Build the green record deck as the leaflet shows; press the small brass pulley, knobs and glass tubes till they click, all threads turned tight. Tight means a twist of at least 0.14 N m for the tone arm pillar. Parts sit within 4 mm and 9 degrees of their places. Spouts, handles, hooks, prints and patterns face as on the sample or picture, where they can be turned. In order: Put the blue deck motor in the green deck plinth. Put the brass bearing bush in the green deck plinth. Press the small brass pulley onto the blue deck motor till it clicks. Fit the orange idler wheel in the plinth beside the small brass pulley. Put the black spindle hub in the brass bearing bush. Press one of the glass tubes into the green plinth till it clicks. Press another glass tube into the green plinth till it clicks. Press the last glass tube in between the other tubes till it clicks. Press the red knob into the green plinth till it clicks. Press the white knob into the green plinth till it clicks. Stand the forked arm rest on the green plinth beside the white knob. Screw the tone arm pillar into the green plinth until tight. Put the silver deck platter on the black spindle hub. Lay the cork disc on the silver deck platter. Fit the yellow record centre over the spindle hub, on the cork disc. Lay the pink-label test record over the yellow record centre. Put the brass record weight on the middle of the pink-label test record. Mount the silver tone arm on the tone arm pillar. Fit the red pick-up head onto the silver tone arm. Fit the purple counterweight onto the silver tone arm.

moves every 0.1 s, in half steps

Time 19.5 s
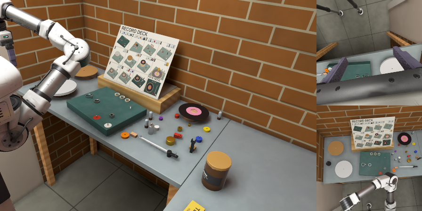C531 R349599476500600500415500553110e431578461

hold
B503502497
B511509489
B523518478
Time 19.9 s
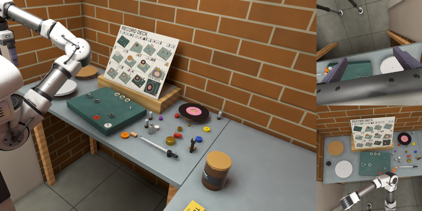C531 R351599479500600500416500555110e432578462

B535526467
B544532459
B549535454
B551537452
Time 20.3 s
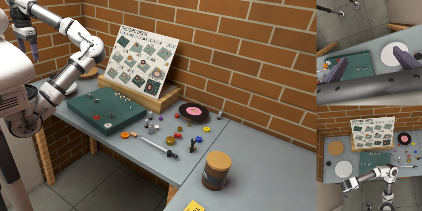C531 R365599501500600500423500564110e442578473

B549535453
B544532458
B536526465
B525519475
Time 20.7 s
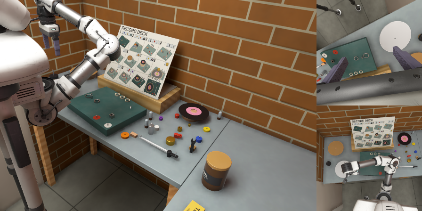C531 R382599520500600499431500573110e456578484

B513510487
hold
hold
hold
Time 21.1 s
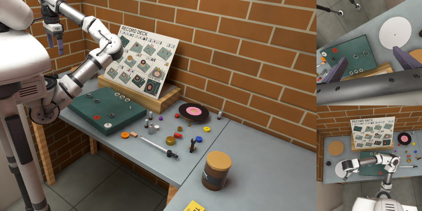C531 R384599521500600500432500573110e458578486

hold
hold
hold
R503502497500500500460
R523508494500504500460
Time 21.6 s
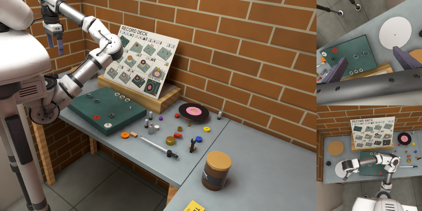C531 R384599521500600500432500573110e458578486

R548518487500510500460
R576528477500514500500
R594536470500518500500
R603538468500520500460
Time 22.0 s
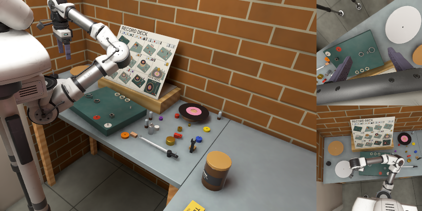C531 R397604518500600500439500579080e469584477

R604540467500520500460e563538406
R604538467499520498474e552520386
R606538469499520498500e539506370
R604538470500520500500e530514378
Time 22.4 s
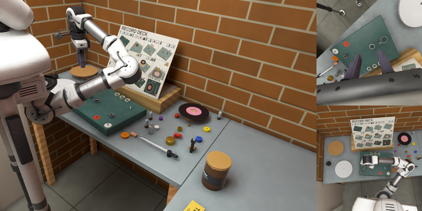C531 R418612511500600500451500587040e480590454

R604540470500520500500e520514378
R603540468499520498500e512518387
R604538467499520498500e499508388
R604538467500518500500e495514399
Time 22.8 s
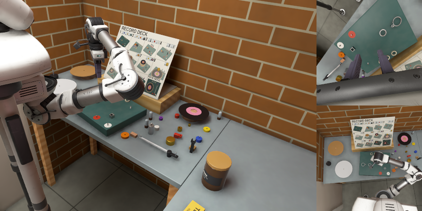C531 R439620504500600500464500593040e482593431

R606538469500520500500e486504400
R604540467500520500500e486510416
R603540468499520498500
R603540468499520498500e488518440
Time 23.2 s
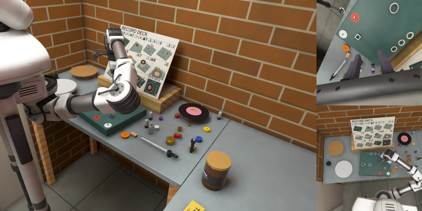C531 R461628498499600500477500597040e480596413

R604540470499520498500e482504445
R606538469502520499500e483506450
R604538467502520499500
R604540467500520500500
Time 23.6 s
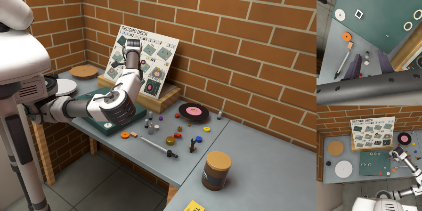C531 R482636491499600500491500600040e477599403

R604540470499520498500
R604538470499520498500
R603538468500520497500
R603540468500518497500
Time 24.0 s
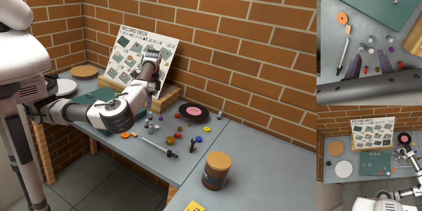C531 R503644485499600500505500600040e477605400

R604540470499518498500
R604540470500520500500
R604540470500520500500
R603540471500520497500
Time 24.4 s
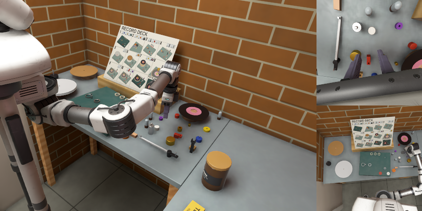C531 R524653478499600500519500598040e479610401

R604538473499520498500
R604538473499520498500
R605540471499520498500
R604540470500520497500
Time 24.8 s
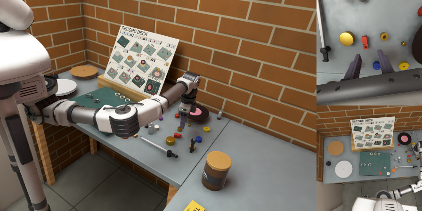C531 R545661471499600499532501595040e483614408

R598536472500518497500
R582530477500516497500
R563522485499512498500
R536512494
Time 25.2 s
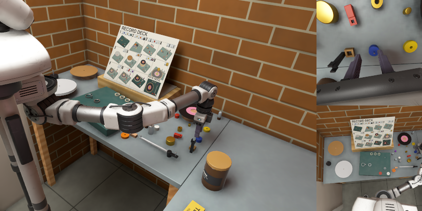C531 R562667466499600499543501590040e486617418

R513502503502502499500
hold
R500498503
R500502503
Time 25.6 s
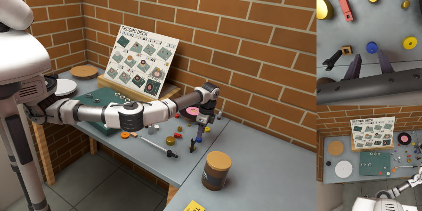C531 R564668466500600500544500590040e487618420

R499514508
R500524516
R499530514499498498500
R499530508
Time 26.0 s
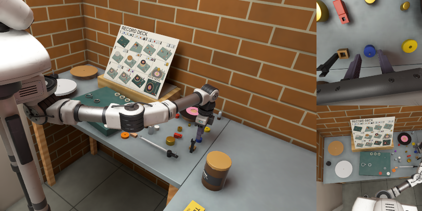C531 R564672468500600500544500590040e487619421

R500528503
R501524502
R500516503
hold
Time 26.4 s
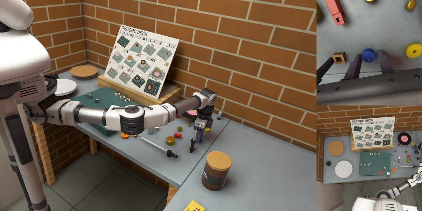C531 R564677468500600499543500590040e487622420

hold
R499498498500500500460
hold
R500500500
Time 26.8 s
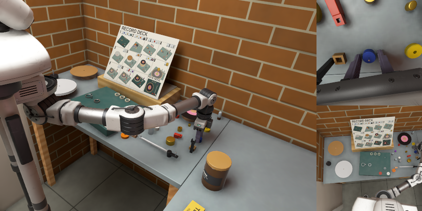C531 R564676468500600499543500590040e487622420

hold
hold
hold
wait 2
R502474499
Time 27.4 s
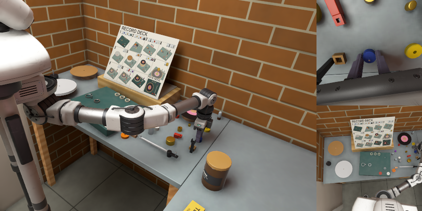C531 R564676468500600499543500590030e487622420

R500446500
R497412503
R487398506500502500500
R464400516
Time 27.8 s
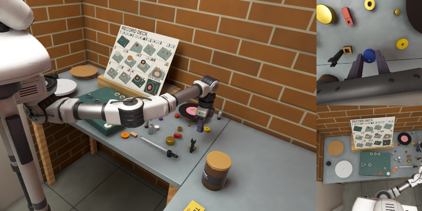C531 R562659469500600500544500590030e487614421

R439418526500504500500
R415448538500504500500
R400474542500506500500
R394492544501506502500
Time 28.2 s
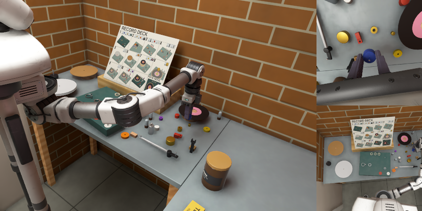C531 R545649477501600499547500588030e483607413

R393498546501506502500
R391500547500506503500
R391502547500506503500
R391500547
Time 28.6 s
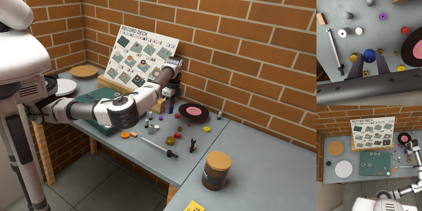C531 R523649486501600499550501587030e481606408

R393500546501504502500
R391500547501506502500
R391500547501506502500
R391500547501506502500
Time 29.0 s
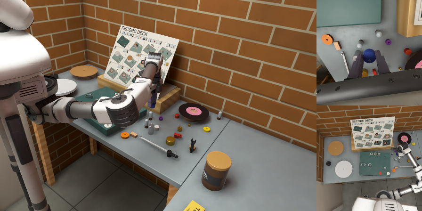C531 R501649495501600499553501585030e481603408

R393502546501506502500
R391502547501506502500
R391500547501506502500
R391498547501506502500
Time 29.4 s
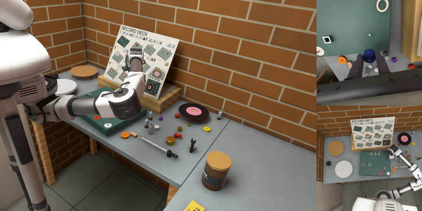C531 R479649505500600499557500582030e482600414

R393498546
R393500546500504500500
R393500546500506500500
R393500546500506503500
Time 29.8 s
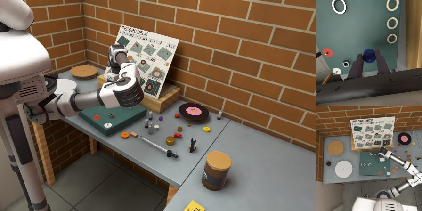C531 R457649514501600499560500580030e483595426

R393500546500506503500e509508585
R393500546501506502500e507512592
R394500547e497498595
R393498546500506500500e489496601
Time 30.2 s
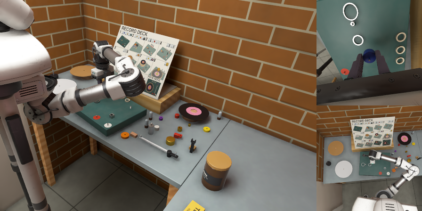C531 R436649524500600499562500578030e483595444

R392502544e487512608
R399516543501506502500e481512603
R411532539
R440544525500504500500
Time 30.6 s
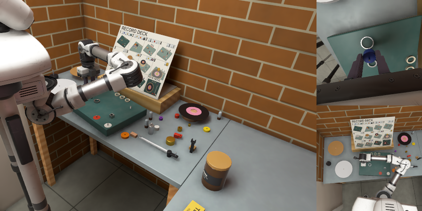C531 R416654532500600499565501576030e480596465

R470548511
R491534502
hold
R500502500
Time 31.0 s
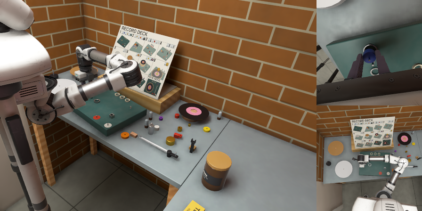C531 R414659533500600499566501575030e479598469

hold
hold
R503508503499500498500
R502516506497500497500
R501520504
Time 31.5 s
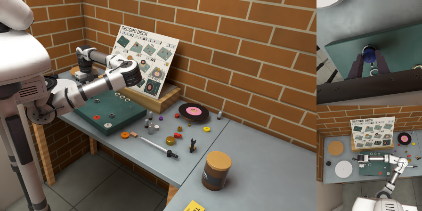C531 R414661533501600498566501575030e478598470

R501518502
R502516499
R500516500
R500518500
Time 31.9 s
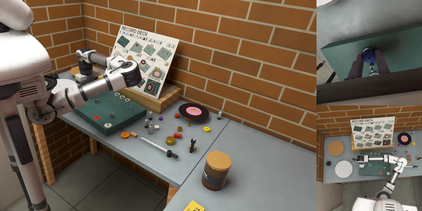C531 R414664533501600498566501575030e479600471

R500518500
R500520500
hold
hold
R500510500500500500510
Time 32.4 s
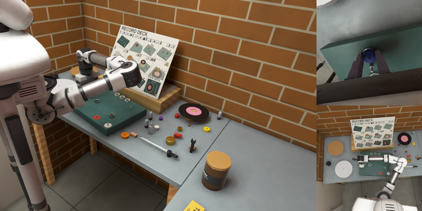C531 R414664533501600498566501575030e479600471

R500504500500500500507
R500502500
hold
hold
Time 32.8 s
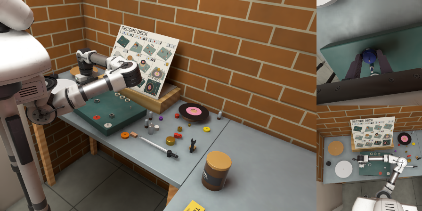C531 R414664533501600498566501575037e479600471

hold
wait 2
R500474500
R507450499500500500496
R538446487
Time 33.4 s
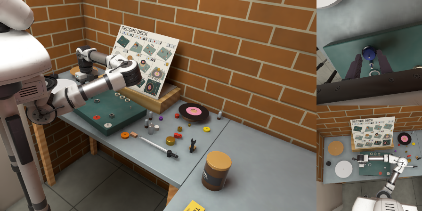C531 R415660533501600498566501575037e478598470

R574462474
R599480464
R605494461
R607500460500500500500
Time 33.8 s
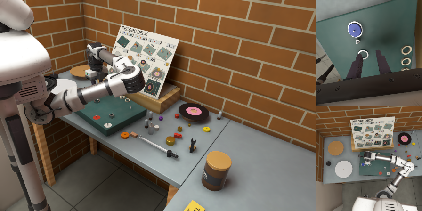C531 R432654527501600498566501575033e483599453

R609500460
R609500460
R609502460
R609502460
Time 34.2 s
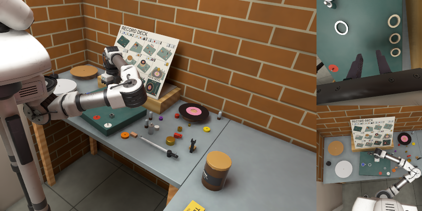C531 R454654519500600499566501575033e486603435

R609500460
R608500459500500500500
R608500459
R608502459
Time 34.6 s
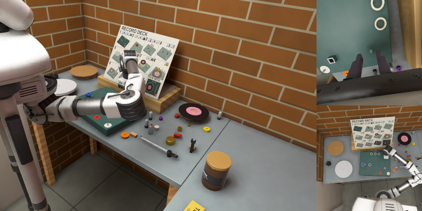C531 R476654510500600499566501575033e485607421

R608500462
R609500460
R609500460
R609502460
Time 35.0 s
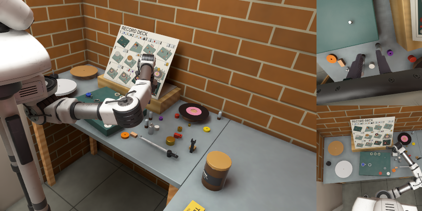C531 R499654502500600499566501575033e484609414

R608502462
R608500459
R608500459
R608504462
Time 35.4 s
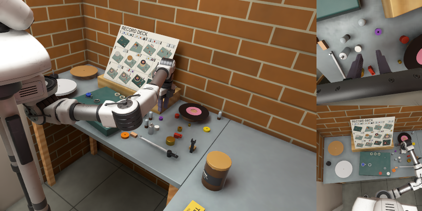C531 R521654494500600499566501575033e484611413

R606512463500500500500
R592536467
R574562474
R544572485
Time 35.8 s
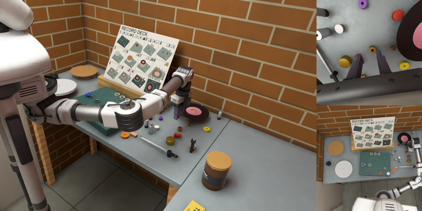C531 R539661487499600499566501575033e485615416

R521562494
R504536499
hold
hold
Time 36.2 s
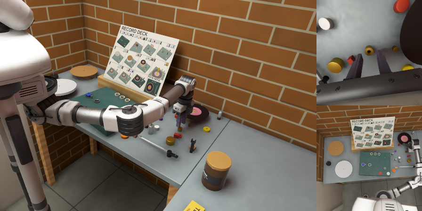C531 R542670486499600499566501575033e486619416

hold
R500516500
R500530500
R500536500
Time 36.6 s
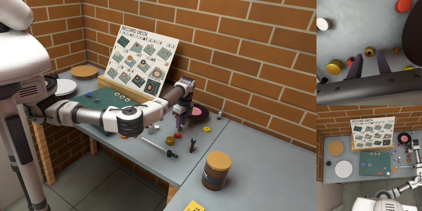C531 R542672486499600499566501575033e486620415

R500528500e502524499
R500518500e499520496
Re500508500
hold
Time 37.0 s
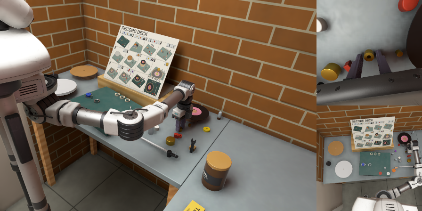C531 R542676486500600500566501575033e486623415

R498500501500500500468
hold
hold
hold
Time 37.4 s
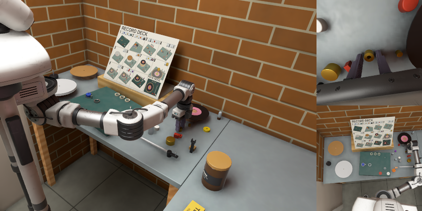C531 R542676486500600500566501575026e486623415

hold
hold
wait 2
R500474500
R496446501
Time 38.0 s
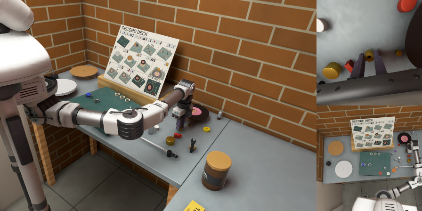C531 R542673486500600500566501575022e486623415

R478418508
R454414514
R426428523
R405454528
